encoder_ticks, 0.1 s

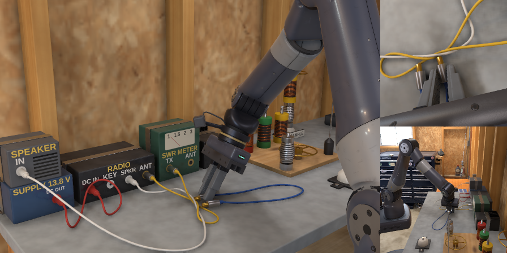R joints 38 33 96 34 58 -115, 446 -170 875, 26 39 -88, 83 -55 0, 14. Torso joints 433. Camera 42 581 1256, 49 -83 -26, -86 -51 0
2481,2429,3139,2430,2706,744,14,433

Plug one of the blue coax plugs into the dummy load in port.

2484,2422,3138,2428,2710,750,0,433
